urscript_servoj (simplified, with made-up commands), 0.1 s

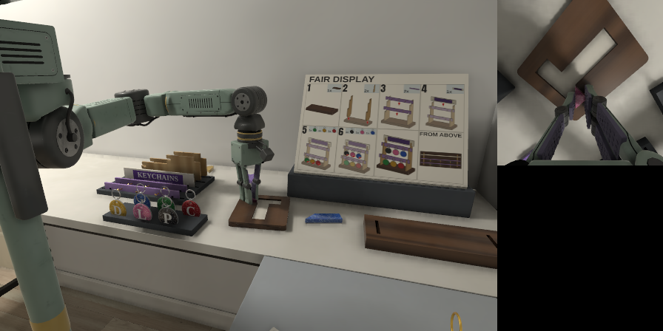R joints -23 92 85 117 86 94 27, 578 -251 833, 0 0 -100, -85 52 0, 15. Torso joints 621. Base. Camera -95 -554 1148, 87 40 -30, 41 -91 -1
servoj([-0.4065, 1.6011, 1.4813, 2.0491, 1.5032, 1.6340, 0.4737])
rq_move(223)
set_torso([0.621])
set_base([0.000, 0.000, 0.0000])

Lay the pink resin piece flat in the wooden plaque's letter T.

rq_move(190)
set_base([0.000, 0.000, -0.0001])
